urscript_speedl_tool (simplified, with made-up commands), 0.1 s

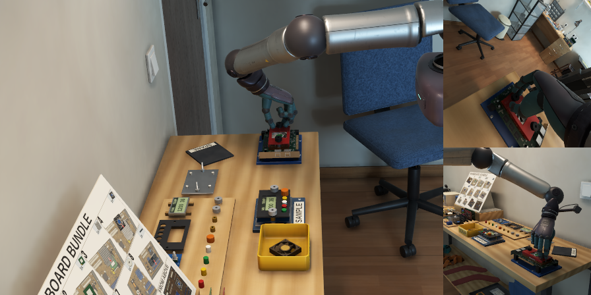R 93 873 1892, -1 100 -1, 94 1 34, 21, tips 15 29 124, 23 65 125, 6 66 125, -10 41 66, -21 40 59. Base. Camera 1756, -4 44 90, 100 8 0

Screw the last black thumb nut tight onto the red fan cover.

speedl(in_tool([-0.004, 0.004, 0.002, -0.09, -0.05, -1.28]), a=5)
rq_move(214)
set_thumb([-0.007, 0.010, 0.008])
set_index([0.000, 0.000, 0.000])
set_middle([0.000, 0.000, 0.000])
set_ring([0.000, 0.000, 0.000])
set_little([0.000, 0.000, 0.000])
set_base([0.000, 0.000, 0.00])
